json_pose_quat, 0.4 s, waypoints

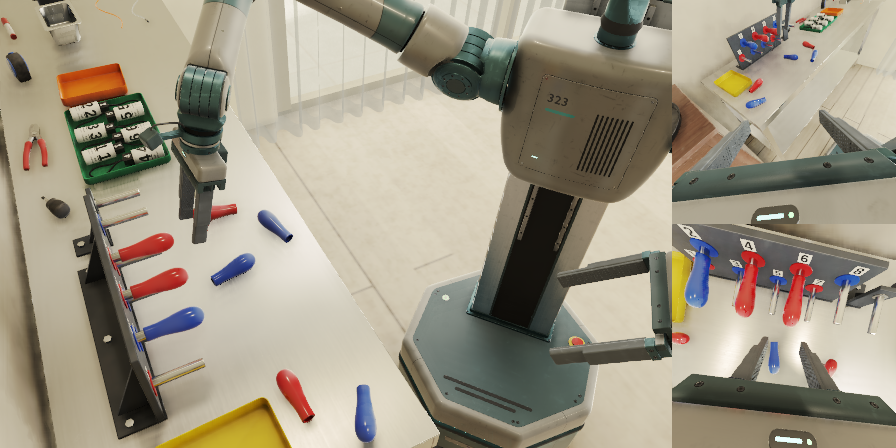R 531 -583 1001, 21 -14 -97, -58 -82 -1, 58. L 511 43 1069, 8 -79 -61, -100 -10 -1, 128. Camera 1086 -49 1748, -64 -29 -72, -42 91 0
{"right": {"position": [0.531, -0.583, 1.001], "rotation": [0.034, 0.945, -0.302, 0.121], "gripper": 0.058}, "left": {"position": [0.511, 0.043, 1.069], "rotation": [0.293, 0.663, -0.605, 0.331], "gripper": 0.128}}

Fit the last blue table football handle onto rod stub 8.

{"right": {"position": [0.473, -0.526, 0.942], "rotation": [0.022, 0.964, -0.249, 0.089]}, "left": {"position": [0.512, 0.043, 1.068], "rotation": [0.292, 0.663, -0.604, 0.331]}}
